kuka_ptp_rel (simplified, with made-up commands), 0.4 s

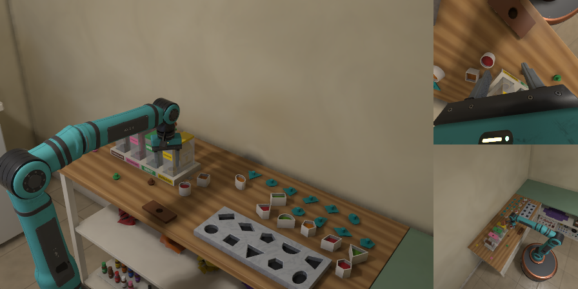R joints -19 -11 106 0 85 -53, 514 153 155, 0 0 -100, -95 32 0, 65. Base. Camera -104 -1220 1103, 45 74 -50, 86 -51 2

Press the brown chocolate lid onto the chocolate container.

PTP_REL {A1 5.31, A2 -5.62, A3 8.81, A4 0.15, A5 -3.09, A6 -26.43}
